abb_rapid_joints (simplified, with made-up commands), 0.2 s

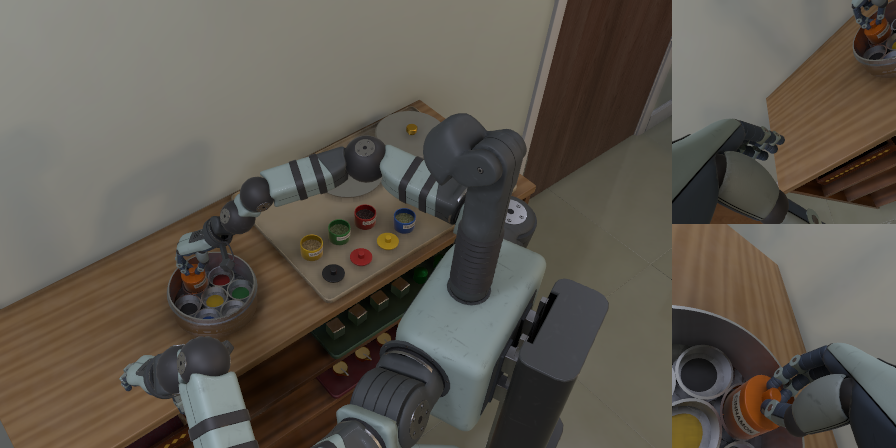R joints 97 7 72 64 43 10 -56, 649 24 71, 7 4 -100, 91 40 8, 6, tips 14 31 104, 21 52 105, 5 49 105, -9 36 47. L joints 165 77 47 124 79 -5 -49, 421 350 240, -1 0 -100, -100 6 1, 81, tips 13 10 103, 18 -89 104, 3 -89 105, -11 -90 102. Torso joints 731. Base. Camera -144 723 1310, 36 -58 -73, -85 -53 0
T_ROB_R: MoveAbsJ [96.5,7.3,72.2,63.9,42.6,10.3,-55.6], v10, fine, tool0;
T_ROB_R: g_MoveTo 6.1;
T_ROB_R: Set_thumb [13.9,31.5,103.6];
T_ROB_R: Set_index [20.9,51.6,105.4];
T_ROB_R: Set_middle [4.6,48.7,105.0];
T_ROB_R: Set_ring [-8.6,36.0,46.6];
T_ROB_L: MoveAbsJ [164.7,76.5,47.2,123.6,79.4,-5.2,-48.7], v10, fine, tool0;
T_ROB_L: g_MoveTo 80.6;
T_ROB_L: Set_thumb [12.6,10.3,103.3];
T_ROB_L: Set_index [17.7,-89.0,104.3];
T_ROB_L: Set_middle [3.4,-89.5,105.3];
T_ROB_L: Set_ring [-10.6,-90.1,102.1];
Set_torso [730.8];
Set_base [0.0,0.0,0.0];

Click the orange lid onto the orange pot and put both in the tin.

T_ROB_R: MoveAbsJ [95.0,7.0,71.1,62.8,41.2,10.4,-56.3], v80, fine, tool0;
T_ROB_R: g_MoveTo 0.0;
T_ROB_R: Set_thumb [13.7,41.1,100.4];
T_ROB_R: Set_index [18.8,44.4,103.1];
T_ROB_R: Set_middle [4.6,43.2,102.6];
T_ROB_R: Set_ring [-8.6,36.0,46.5];
T_ROB_L: MoveAbsJ [164.4,76.1,47.1,123.4,79.0,-5.2,-48.5], v10, fine, tool0;
